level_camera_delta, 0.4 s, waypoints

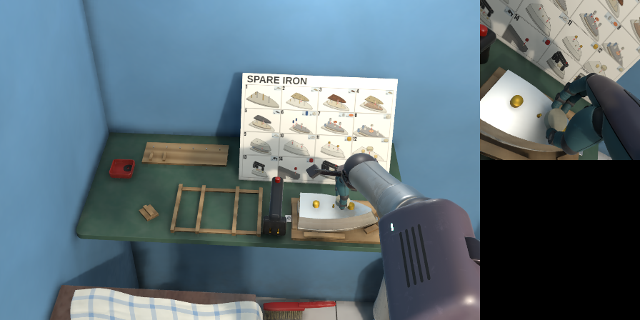R 260 1075 1034, 1 100 0, 10 0 99, 29, tips 15 24 124, 24 67 125, 6 68 125, -10 42 56, -22 42 51. Base. Camera 2014, 0 67 74, 100 0 0

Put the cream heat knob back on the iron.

R480508505500496501485t501514497i499492498m500493498r500499500l500500500 B500500500
